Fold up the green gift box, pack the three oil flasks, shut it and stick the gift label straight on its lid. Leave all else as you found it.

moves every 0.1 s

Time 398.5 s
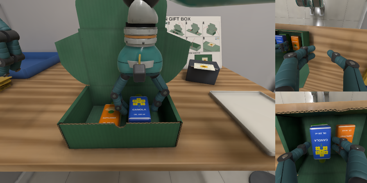C530 R501548310500600500400500498058t500462645i512537646m488537646e571484285 L438518299514599500401514499031t500525645i512477646m488476646e373475252 E500530

R500486500
R500475500
R501467500
R502463500500500501500
R507464500500500502500
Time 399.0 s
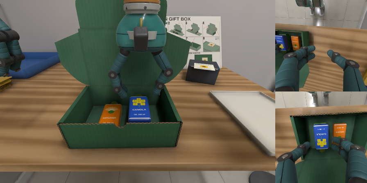C530 R501534310499600500400499498058t500462645i512537646m488537646e573476286 L438518299514599500401514499031t500525645i512477646m488476646e373475252 E500530

R520471501500500505500
R532479502499500508500
R537487503499500509500
R536490503500500509500
R531493502500500508500
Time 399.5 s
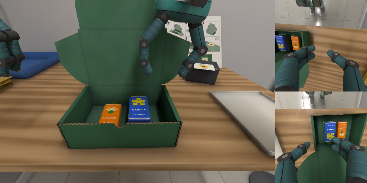C530 R516523311486599500401486498058t500462645i512537646m488537646e592473280 L438518299514599500401514499031t500525645i512477646m488476646e373475252 E500530

R524495501499500506500e527498486
R514498501499500503500
R506499501500500502500
R502500501
hold
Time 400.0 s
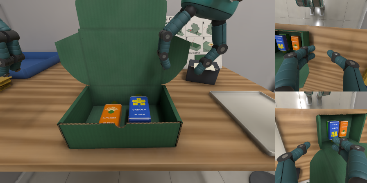C530 R524521311479598500402479498058t500462645i512537646m488537646e601473275 L438519299514599500401514499031t500525645i512477646m488476646e373475252 E500530

R500500500
hold
B499500500
B491502501
B476504502
B461507504
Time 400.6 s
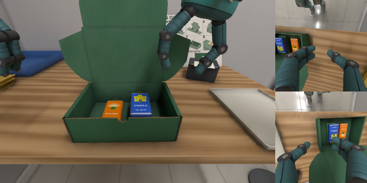C531 R524522311479598499402479498058t500462645i512537646m488537646e601473276 L438519299514599500401514499031t500525645i512477646m488476646e373474253 E500530

B452509505
B450509505
B457508504
B470505503
B487502501
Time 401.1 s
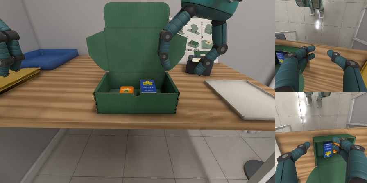C530 R524521311479598500402479498058t500462645i512537646m488537646e601473277 L438518299514599501401514499031t500525645i512477646m488476646e373475254 E500530

hold
hold
hold
hold
hold
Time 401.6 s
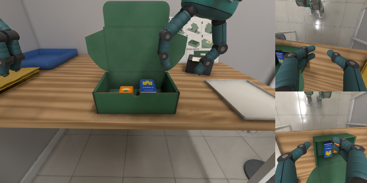C530 R524521311479598500402479498058t500462645i512537646m488537646e601473276 L438518299514599500401514499031t500525645i512477646m488476646e373475252 E500530

hold
hold
hold
hold
E500498
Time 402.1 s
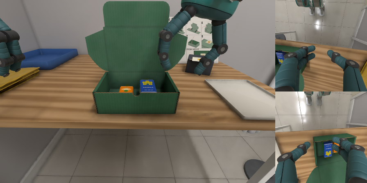C530 R524521311479598500402479498058t500462645i512537646m488537646e601473276 L438518299514599500401514499031t500525645i512477646m488476646e373475252 E500530

E500486
E500466
E500451
E500455
hold
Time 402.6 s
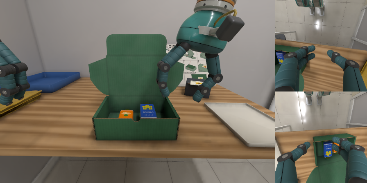C520 R524526311479598500402479499058t500462645i512537646m488537646e601477275 L438523299514599500401514499031t500525645i512477646m488476646e373479252 E500520

hold
hold
hold
hold
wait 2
L507495508500493498500
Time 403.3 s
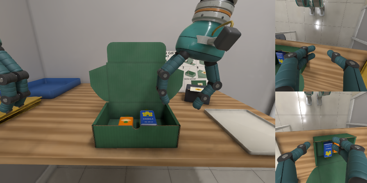C518 R524526311479598500402479499058t500462645i512537646m488537646e601478275 L438523299514599500401514498031t500525645i512477646m488476646e373480252 E500518

L514489516500486496500
L518484521501482495500
L520481524501480495500
L522477527501478494500
L524475529501477493500
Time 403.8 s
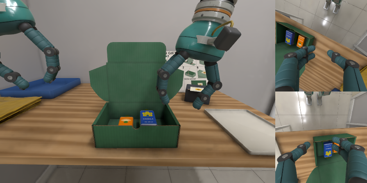C518 R524526311479598500402479499058t500462645i512537646m488537646e601478275 L449513312523597508410524463031t500525645i512477646m488476646e380479261 E500518

L526473530500475492500
L527471531500474492500
L527470532501473493500
L528470533501473493500
L529471533500473492500
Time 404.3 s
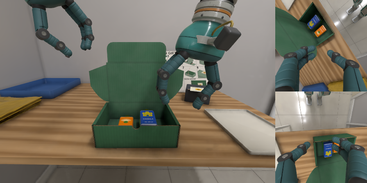C518 R524526311479598500402479499058t500462645i512537646m488537646e601478275 L465497330528594521443534425031t500525645i512477646m488476646e393474273 E500518

L529474533500472492500
L529478533500472492500
L529482533500473492500
L527488532500475493500
L525495529500477494500
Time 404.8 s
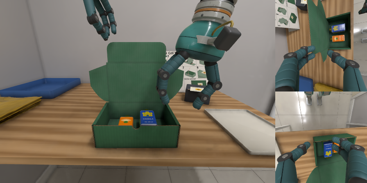C518 R524526311479598500402479499058t500462645i512537646m488537646e601478275 L481487348527590534491537408031t500525645i512477646m488476646e412467282 E500518

L518509522500486496500
L510520514501495499500
L505521509501499500500
L504514506
L502508503
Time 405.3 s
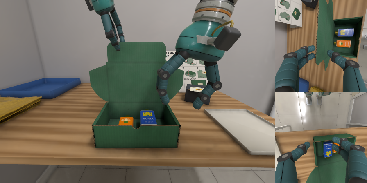C518 R524526311479598500402479499058t500462645i512537646m488537646e601478275 L486495354526589536500538407031t500525645i512477646m488476646e419470285 E500518

L501504501
hold
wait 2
Lt500495500i500504500m500504500
hold
Lt500495500i500505500m500504500
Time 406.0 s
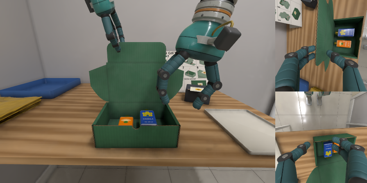C518 R524526311479598500402479499058t500462645i512537646m488537646e601478275 L486496354526589537500538407025t500522645i512479646m488479646e419471285 E500518

Lt500495500i500505500m500504500
Lt500495500i500505500m500504500
Lt500495500i500505500m500504500
Lt500495500i500505500m500504500
Lt500495500i500505500m500504500
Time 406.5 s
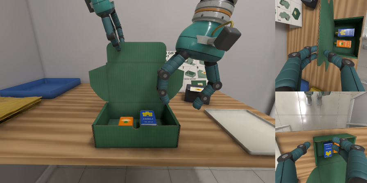C518 R524526311479598500402479499058t500462645i512537646m488537646e601478275 L486496354526589537500538407012t500514645i512485647m488484646e419471285 E500518

Lt500495500i500505500m500504500
Lt500495500i500505500m500504500
Lt500495500i500506500m500504500
Lt500495500i500501500m500505500
Lt500501500m500505500
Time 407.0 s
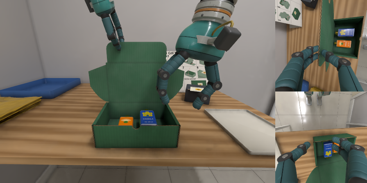C518 R524526311479598500402479499058t500462645i512537646m488537646e601478275 L486496354526589537500538407001t500508646i512489648m488490647e419471285 E500518

Lm500505500
Lt500494497i500507497m500503498
L500501500t500488495i500510496m500504497
Lt500484493i500512495m500507496
Lm500508496
L500501496505500500500t500487494i500512495
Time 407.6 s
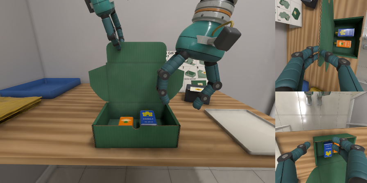C518 R524526311479598500402479499058t500462645i512537646m488537646e601478275 L486496354526589536500538407000t500506645i512490647m488492646e419471285 E500518

L500504487515500501500m500509496e472509491
L499507479522500501500
L499513477527500501500
L499520479530500501500
L499526482530500501500t500490495i500515494
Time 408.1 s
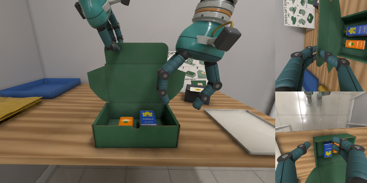C518 R524526311479598500402479499058t500462645i512537646m488537646e601478275 L486499345526566571500573432000t500503644i512487648m488490647e402480278 E500518

L499530486530500501500t500493497i500518493m500513495
L499533492529500501500t500497500i500520492m500515494
L499534496528500502500t500496499i500518493m500513495
L499533500528500502500e498549480
L499533503528500501500e501548478
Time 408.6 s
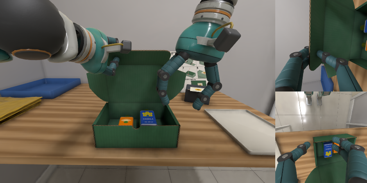C518 R524527311479598500402479499058t500462645i512537646m488537646e601478275 L486508341526517595501598482000t500497641i512483649m488485648e397503269 E500518

L498533507528500501500e506547478
L498529509529499501500e511535485
L498526511529499502500t500493496i500516494e516518498
L498522511526500502500e519508506
L498518509520500501500e518508505
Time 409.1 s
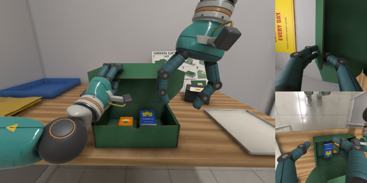C518 R524526311479598500402479499058t500462645i512537646m488537646e601478275 L486518344526466590500594535001t500502643i512485649m488484649e403518265 E500518

L498513506512500501500
L499510503504500501500t500490494i500515494
L498505500494499500500
L498498496480499500500
L498492492471499500500e477493491
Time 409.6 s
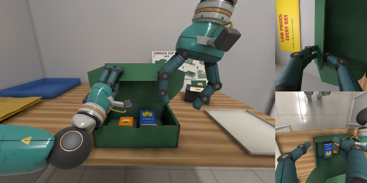C518 R524526311479598500402479499058t500462645i512537646m488537646e601478275 L486518344525465590501593536001t500502644i512485649m488484649e403518264 E500518

L499488490468500500500e481490495
L499485492469500500500e486477506
L499481496470500500500e491463516
L499483498473500500500t500489494i500513496m500514495e496461517
L500489498482500500500e499473512
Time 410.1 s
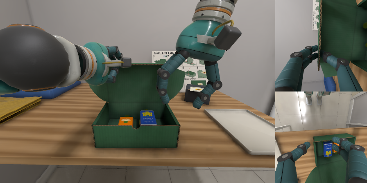C518 R524526311479598500402479499058t500462645i512537646m488537646e601478275 L486510341526517595500598482000t500501643i512486649m488486648e397504268 E500518

L500495499491500500500
L500499499496500500500
L500500500
hold
hold
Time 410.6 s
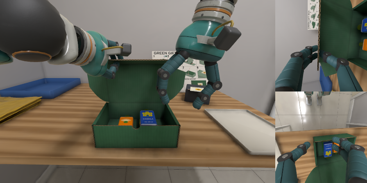C518 R524526311479598500402479499058t500462645i512537646m488537646e601478275 L486509340526525593500597474000t500501643i512486649m488486648e397501270 E500518

R503499506496507503500t500507500i500493500m500493500 L500500499t500493496i500508497m500507497
R507497513493515507500t500512500i500488500m500488500 L499500498t500499500i500501500m500501500
R511495518491520509500t500512500i500488500m500489500 L498499495t500501500i500499500m500499500
R513494520489523511500t500504499i500497499m500497499 L497498490t500503500i500498500m500498500
R514493522488525512500t500502500i500498500m500498500 L495495480t500504499i500497499m500497499
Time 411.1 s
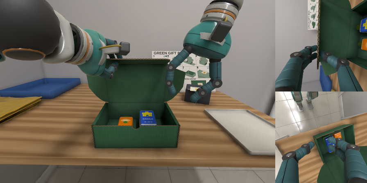C518 R528524318466594495410469529036t500473645i512526646m488526646e604480272 L485509338526525593500597474002t500503643i512484649m488484649e396501269 E500518

R517492524487526512500t500504500i500497500m500497500 L491493475498501499500t500508500i500495499m500495499
R520491525487527513500t500510498i500492499m500492499 L481491483490504493500t500518502i500490498m500489499e472481485
R521490526486529514500t500501500i500499500m500499500 L472490495481507487500t500517502i500493498e459466476
R521490528485529514500i500501501m500501501 L468492506477508484500t500512502i500496499m500495499e459459472
R521490529486529514500i500502501m500502501 L468497514475508484500t500506501m500501499e467460474
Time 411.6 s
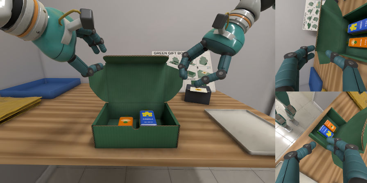C518 R538518332441581497447464577029t500477645i512523646m488523646e608483269 L474505332539541583510587452030t500522645i512475647m488474647e380489259 E500518

R519493526487526513500 L472500518477507485500i500501500e479467481
R517492523488524512500 L477500520479506486500
R514494522488523512500 L479504521479504487500t500501500e497487497
R512497523487524512500 L479507522478504487500e504508505
R508498523487524512500 L481509522477504486500e511523511
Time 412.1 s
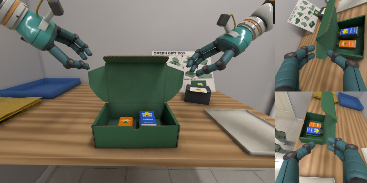C518 R546514345426566512497479598031t500476645i512524647m488524647e610485267 L461507342558559556522555420032t500525645i512476647m488476647e375480255 E500518

R501502522486524512500 L484512521476504485500e517525517
R494504520487523512500 L486513521475504484500e523519522
R486512514492514507500 L489516519474504484500
R481514509 L494514516477503485500
R482513506 L506516512487501491500
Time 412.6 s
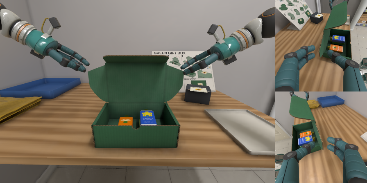C518 R542518354422557524529499596031t500476645i512524647m488524647e607490268 L455514352578558523524506403032t500525645i512476647m488476646e388490267 E500518

R487510504 L516517508
R493505502 L517513505
R498502500 L512509504500499501500
L506506502
L502503501
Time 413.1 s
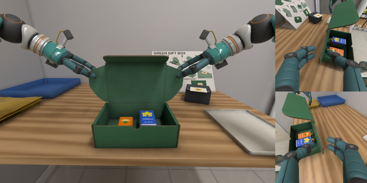C518 R538521356422557525529498596031t500476645i512524647m488524647e605491270 L462520355579557521524502403032t500525645i512476647m488476646e394493271 E500518

hold
hold
Ri500499500m500499500 L500501500i500502499
R500501500t500504500i500495500m500495500 L500501499500499500500t500495500i500506499m500505500
R500501499501500500500i500495500m500495500 L500501498501498500500i500506500
R500502498502500500500t500504500i500495500m500495500 L499501498502497500500t500495500m500505500
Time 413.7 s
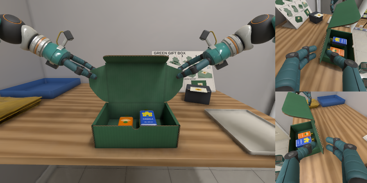C518 R538521355422557525529497596024t500479645i512520647m488520647e605491269 L462521354579557523526503404023t500521645i512481647m488480647e393493270 E500518

Rt500504500i500495500m500495500 L499502497502497500500t500495500i500505500m500505500
R501501500501500500500t500504500i500495500m500495500 L499501498501498500500t500495500i500505500m500505500
Rt500504500i500494500m500495500 L499501499500499500500t500495500i500505500m500505500
R500500500t500504501i500494500m500495500 L500501500500499500500t500495500i500505500m500505500
Rt500504501i500494500m500495500 Lt500495500i500505500m500505500
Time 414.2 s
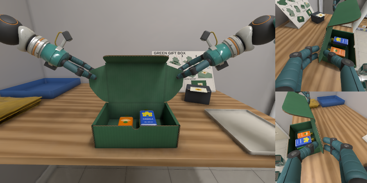C518 R538522355422557526529496596011t500485646i512512647m488513647e606492269 L462521354578556527529504405009t500513645i512488647m488487647e391494268 E500518

Rt500505500i500494500m500495500 Lt500495500i500505500m500505500
R500500498500501500500t500506500i500494500m500494500 L500500499500498500500t500495500i500505500m500505500
R499501493500511500500t500506500i500495500m500494500e520496485 L501501493500489500500t500495500i500506500m500505500
R497502486500521501500t500506500m500499500e533491475 L503501487500480499500t500499499i500502499m500502499
R495502483500522501500t500504497i500497498m500495497e529485477 L505501484500479499500t500495497i500504498m500506497
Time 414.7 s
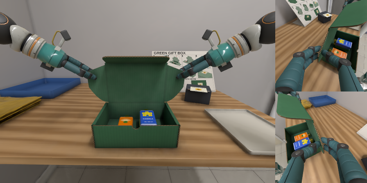C518 R538522352428556541547496588000t500491646i512506647m488511648e614490263 L462522351571556542548504412001t500509645i512493647m488489648e384493262 E500518

R494502487500519501500t500508495i500493496m500489495e519478485 L507501487500482499500t500490495i500507496m500511495
R493502491500518501500t500511494i500490495m500484493 L507500490500483498500t500489495i500508496m500513494
R492502490499517502500i500491496 L509501491500484498500m500514494e494497494
R490502489499516502500e503496498 L511501491500485498500e499507497
R488502491499515501500t500509496e498512500 L512501491499485499500
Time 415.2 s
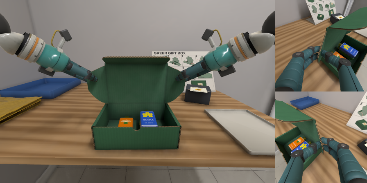C518 R535522346444555562573497568000t500492644i512506646m488509647e621480258 L465522345556555562572504431000t500506644i512493646m488490646e378490257 E500518

R487502493500517501500e493528503 L514502493499483499500t500492496i500509496
R484502494500521501500m500489495e486538507 L517502494500479499500
R483503495500525501500 L518503494500476499500i500511495m500510496
R482502497500528501500t500510495i500488495m500491496 L519503497500474499500
R481502500500529502500 L520503499500473499500t500490496i500512495m500507497
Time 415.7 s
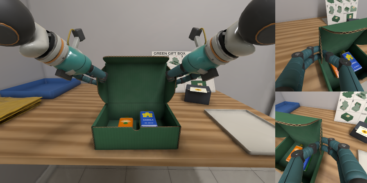C518 R528522343474554580595498532000t500492645i512507647m488506646e612497262 L472522342527553580594502467000t500508644i512491646m488493645e388503262 E500518

R480502503500530502500e443541525 L521503502500471499500
R483504500501525501500m500493497e443545515 L518505499501476499500e554532518
R491509492503510499500e471539496 L511510491503491501500e529535497
R498513485506498498500i500489495e496532482 L504515484505502502500t500490495i500512496m500505498e504530482
R500517483508497497500e502533476 L502518482508503503500e496526478
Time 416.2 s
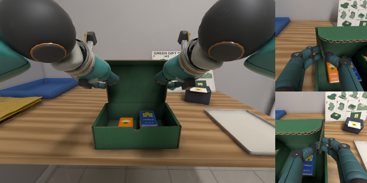C518 R523524340493548587600499508000t500491645i512508646m488505645e595517265 L477523339508548587600501490000t500508645i512490647m488494645e405518265 E500518

R499519485509499498500e498535474 L502521483509502503500e499529476
R498521487510500498500e496535471 L503523485509501502500e503533472
R499522488510501498500m500495498e495534469 L503525486509500502500e505533469
R499522489510501498500e494532467 L503524488510500502500e506531467
R500521491509500498500e495527468 L501524490509501502500i500514495m500503499e504527467
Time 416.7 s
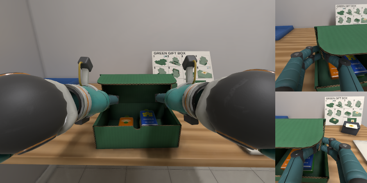C518 R523533331495528596600495507000t500491645i512509646m488505645e593535249 L477532330507527596599505492000t500508645i512489647m488494645e405534249 E500518

R502517494507498497500e500518474 L499520493506502503500e500518473
R504513497504497496500e504509481 L497515496503503504500i500515494e496509482
R506509499502498496500i500486495e505505486 L495511498501503504500i500517494
R506506500i500485494e503504491 L494509499500502503500
R504504502500499498500e502502495
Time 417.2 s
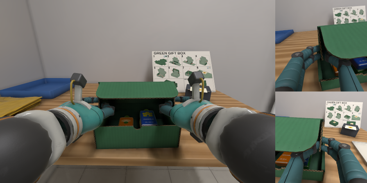C518 R525537329492522597599490510000t500491645i512508646m488505646e594540239 L475536328509521597599510488000t500508645i512491647m488493646e402539240 E500518

R502503502e501500498 L499506501
hold
hold
hold
R501503501t500507497i500492497m500497499
R501503500t500501500i500499500m500499500
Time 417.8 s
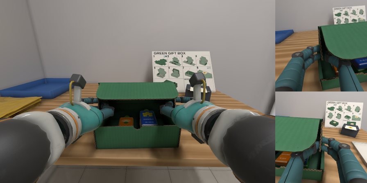C518 R525538328492521597599490511000t500491645i512508646m488506646e595540238 L474537328509521597599510488000t500508645i512491647m488493646e402539240 E500518

R501504498t500499500i500501500m500501500
R501504493499501499500t500498500i500502500m500502500
R503503485500503500500t500496499i500503499m500503499
R504501478502505500500t500494500i500506500m500507500e498509484
R507499474504507499500t500486500i500514500m500516500e496511481
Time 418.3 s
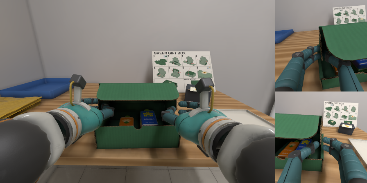C518 R527538321497520598599489505011t500485645i512514646m488512646e595543233 L474537328509521597599510488000t500508645i512491647m488493646e402539240 E500518

R512498475506510499500t500479500i500521500m500523500e493513478
R525497480508514499500t500484500i500517500m500518500e497510476
R537496485509516498500e504505477
R545494492509515498500t500497500e511500481
R545492498506513497500e515496488
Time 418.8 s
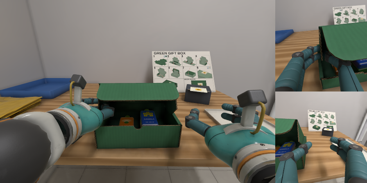C518 R545535312522505597597487479049t500467645i512532646m488532646e596547221 L474537328509521597599510488000t500508645i512491647m488493646e402539240 E500518

R526483510495502493500e517487510
R504475521483490489500
R492472522477484487500 L500503501499500501500
R488473518475482487500
R486473513475481487500
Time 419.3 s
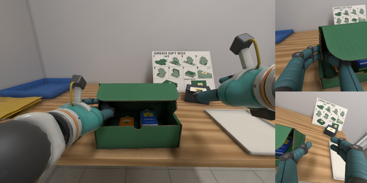C518 R545522321506535594593464508049t500466645i512533646m488532646e604535237 L474537328509521597599511488000t500508645i512491647m488493646e402539240 E500518

R483474510474480487500
R480476507473479487500
R477478505472477487500 Lt500489495i500515493m500503499
R474481504472476488500e484452547
R470484503473475488500e487441543
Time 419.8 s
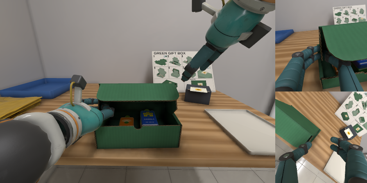C518 R533511324486576563568462562049t500466645i512533646m488532646e600511265 L474537328509522597599511488000t500508645i512491647m488493646e402539240 E500518

R468489502475476488500e487435537
R466493503476477488500e480438532
R465497504477477489500e470448527
R464501504479478490500e461457523
R464504506481480491500e454467519
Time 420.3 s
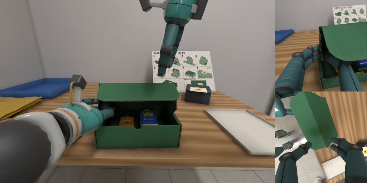C518 R514510326488597519528485595049t500466645i512533646m488532646e586480282 L474537328509522597599511488000t500508645i512491647m488493646e402539240 E500518

R465507507483481491500e449472516
R467509508485483491500e445478512
R469510509487485492500e442486507
R477514506491489495500
R490520503497495498500
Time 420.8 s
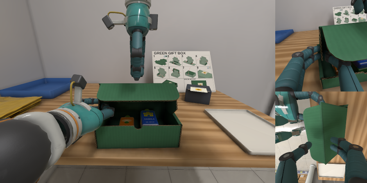C518 R499516328500600493501507600049t500466645i512533646m488532646e558471287 L475537328509522597599510488000t500508645i512491647m488493646e402539240 E500518

R500521501
R502516500
R500510501
R500505501
hold
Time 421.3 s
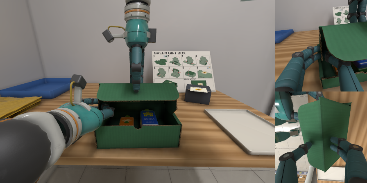C518 R499522329500600494501506600049t500466645i512533646m488532646e558475287 L475537328509522597599510488000t500508645i512491647m488493646e402539240 E500518

hold
hold
R500502500 Lt500492496i500511495m500502500
R500503500 L500503500t500498499i500503499m500501500
R500503500 L499504496t500501500i500499500m500499500
L499505492t500502500i500498500m500498500
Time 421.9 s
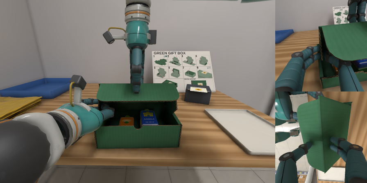C518 R500523328500600494501506600049t500466645i512533646m488532646e558475287 L474537327509522597599511488001t500509645i512490647m488492646e402539239 E500518

L498503484501498501500t500503500i500497500m500496500
L496500478503496501500t500504500i500496500m500495500
R500500500 L493499474504492501500t500514500i500488500m500487500e505511481
L489498474506489501500t500514499i500489499m500487500e507512481
Rt500499500 L477496479508487501500t500510500e502510478
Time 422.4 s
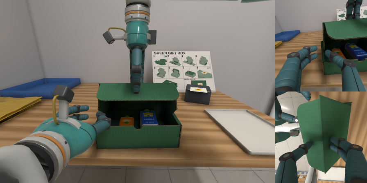C518 R499523329500600494501506600049t500466645i512533646m488532646e558475287 L471537315498516599599512500024t500522645i512480647m488481646e403544230 E500518

L463495486509485501500i500496500e494505477
L455492492509485502500e488499481
L455492497506488503500e483494487
L469496504494500506500e476487494
L485498511480512509500
